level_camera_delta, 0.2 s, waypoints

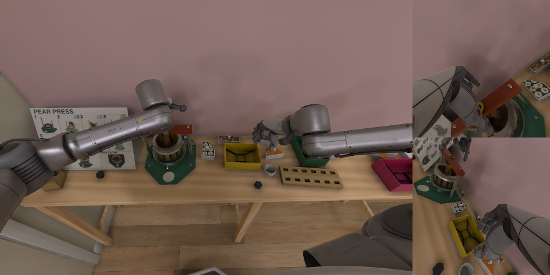R 219 543 448, 0 100 -1, -52 0 85, 39, tips 14 23 134, 25 78 136, 7 78 135, -11 79 131. L -150 509 534, -6 100 -1, 1 -1 -100, 68, tips 9 7 134, 16 -108 135, 6 -47 80, -11 -43 72. Base. Head -15 48. Camera 1599, 0 75 67, 100 0 0

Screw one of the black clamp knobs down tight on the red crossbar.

R500500500500501500501t500500500i500500500m500501500r500500500 L490485495500500498486t502490500i500510500m500500501r500500500 B500500500 E501500
